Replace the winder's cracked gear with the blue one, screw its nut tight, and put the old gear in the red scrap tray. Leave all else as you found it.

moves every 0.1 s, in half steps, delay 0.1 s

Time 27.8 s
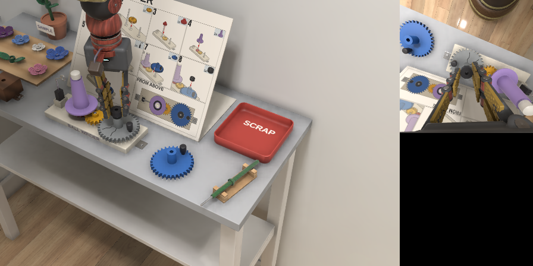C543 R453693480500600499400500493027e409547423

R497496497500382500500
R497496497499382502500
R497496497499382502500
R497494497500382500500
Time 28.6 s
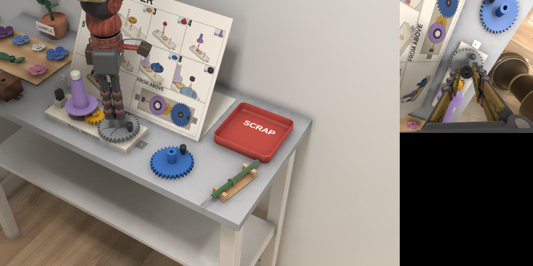C543 R453693480500600500507500400027e409547423

R499488498500440500500
R499480498500456500500
R499474498500462500500
R499478498500476500500
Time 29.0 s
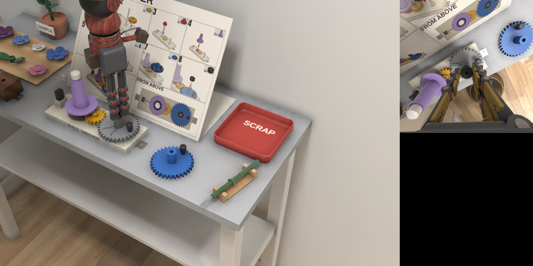C543 R453690480500600500557500418027e408545422

hold
hold
hold
hold
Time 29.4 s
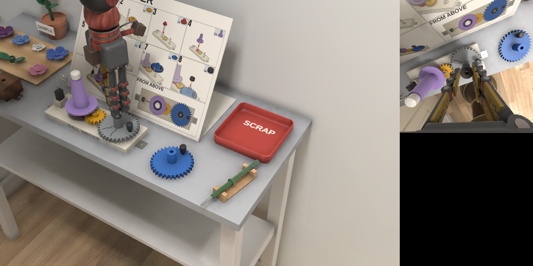C543 R453689479500600500563500422027e407544422

R524498490500504500500
R549498481500508500500
R578500472500514500500
R597502467500516500500
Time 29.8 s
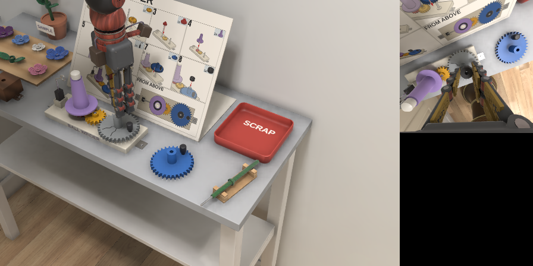C543 R459689477499600500560500420027e412546421

R608502464501518498500
R608502462501518498500
R604502463499518498500
R604502463499518498500
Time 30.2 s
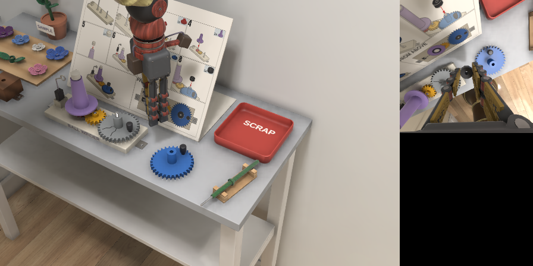C543 R479690471499600500551500414027e421551418

R603506465499518498500
R599514466501516498500
R581532471501514498500
R558548477501512496500
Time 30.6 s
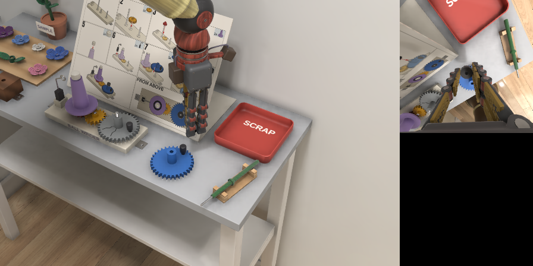C543 R500692464499600499540500408027e433559416

R530562490
R507564496
R496554501
R494534500500500500514
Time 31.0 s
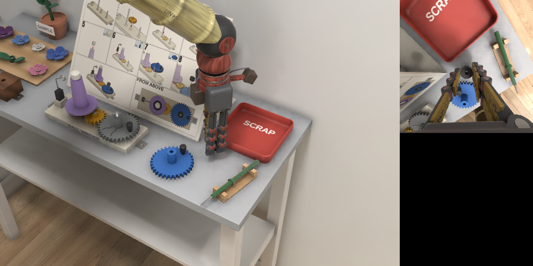C543 R509704461499600499535500406027e441569416

R496514501500500500500
hold
R498498499
hold
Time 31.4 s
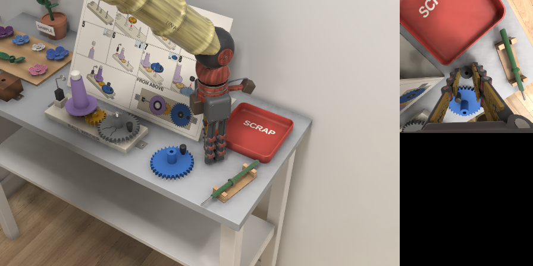C543 R508709461500600499535500406027e442572417

hold
hold
hold
hold
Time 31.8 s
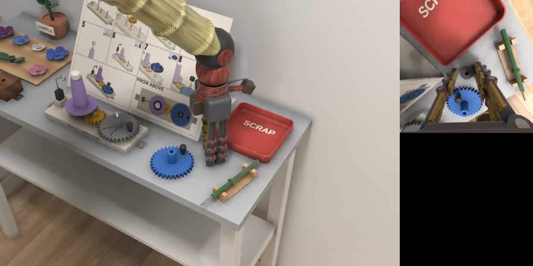C543 R509710461500600499535500406041e442572417

hold
R496472499
R496444499500502500497
R489418503501510498500
R474414505500520500500
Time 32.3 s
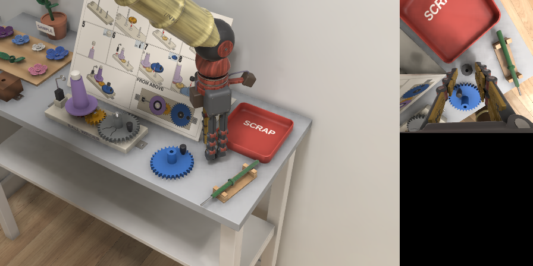C543 R508703462500600500534500406041e440569416

R444426515500532500500
R416446526499540502500
R393468532498544501500
R390478536498544501500
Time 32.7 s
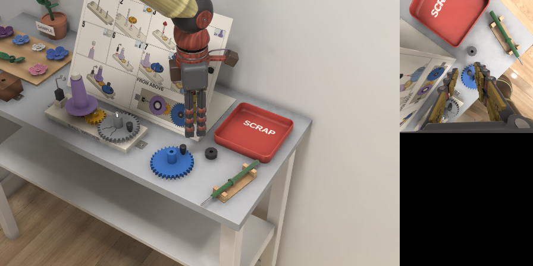C543 R496690466500600500511500401038e431556415

R386486534499542502500
R388488535501542502500
R386490534499544502500
R389490533499544502500
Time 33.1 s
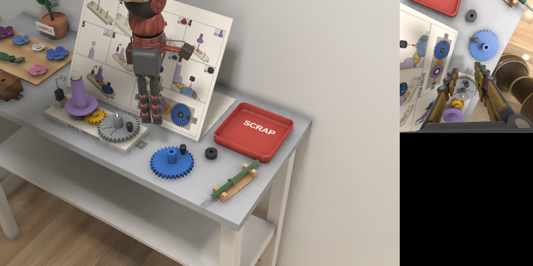C543 R471687474500600499476499403038e416547419

R397502533500536500500
R411516527500528500500
R446538516499516502500
R478552504501506502500
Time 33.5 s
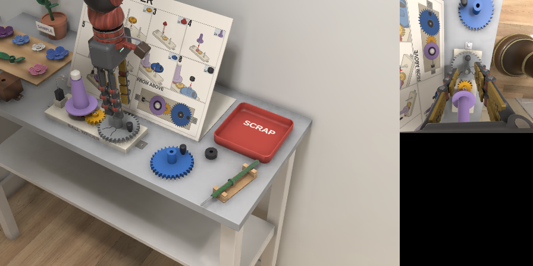C543 R453691480501600498457499410038e408546423

R498552499
R501536496502500501474
R501514498
R499502498
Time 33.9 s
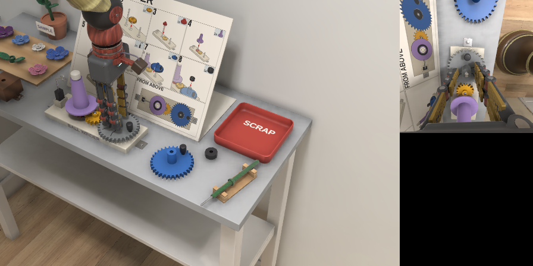C543 R453699480500600499456499410038e410551426

hold
hold
hold
Re512500518
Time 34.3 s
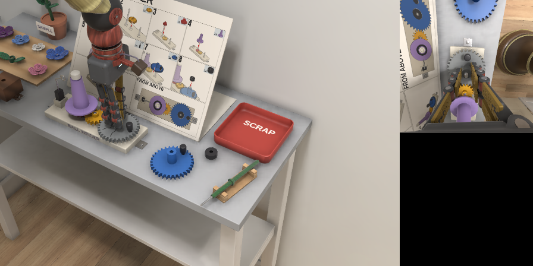C543 R453699480500600499456499410020e410551426

hold
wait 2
R499498498500500500490
hold
hold
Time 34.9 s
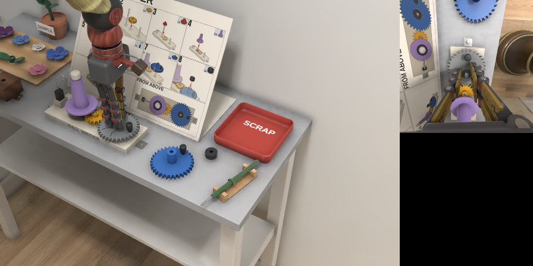C543 R453699480500600499456499410020e411550426

hold
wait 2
R499478498
R497458497
R497440497
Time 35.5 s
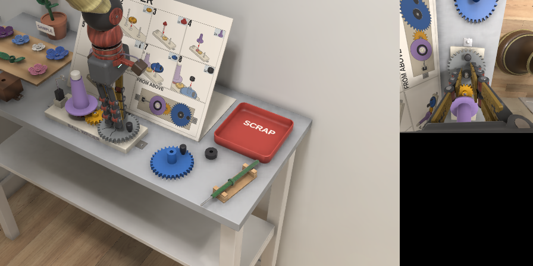C543 R453699480500600499456499410020e411550426

R497436497
R499438498
R505444495
R540456484498498501500
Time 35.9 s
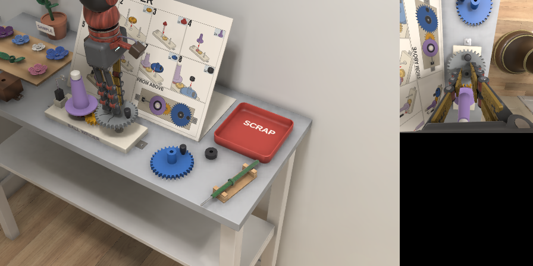C543 R453687480500600500456500410020e407543421

R578468474499496502500
R603486467500494500500
R607496466500492500500
R605500467501492498500
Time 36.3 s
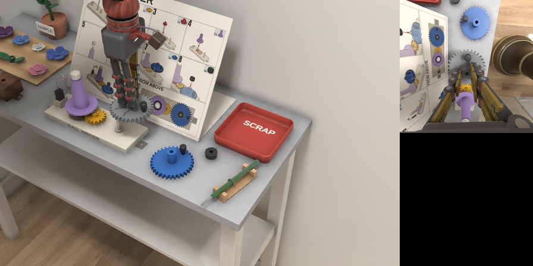C543 R466681475499600499458499409020e412542418

R602500469501492498500
R601500472501492496500
R603500475499492498500
R605502482499492498500
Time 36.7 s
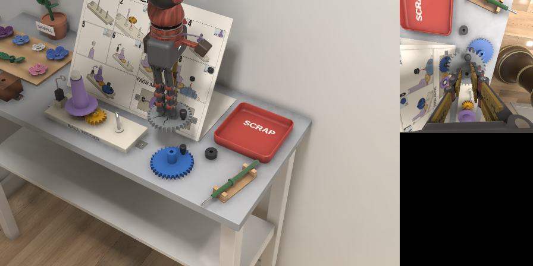C543 R488682469499600499464499407020e424549416

R605504488501490498500
R604504498501490498500
R602504508501492498500
R598504528501492498500
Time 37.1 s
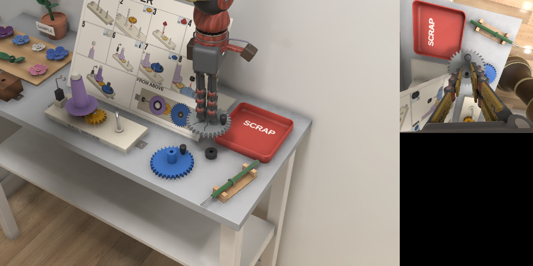C543 R510683467498600499470498405020e436559416

R590510542501492496500
R578524549501492496500
R562538545501492496500
R537544529501494498500
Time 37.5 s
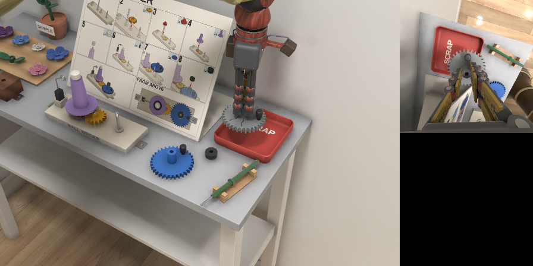C543 R531687475499600498476498403020e450584422

R515536513502494499500
R499518502
R496500499
R496494499501500498500
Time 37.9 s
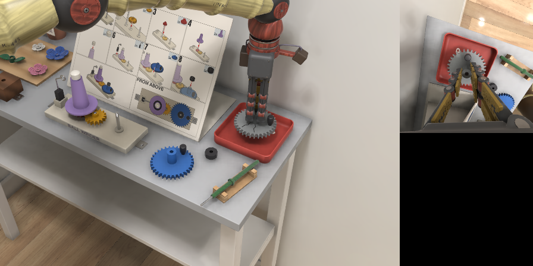C543 R535694478499600499480499402020e452591423

R496498501
hold
hold
hold
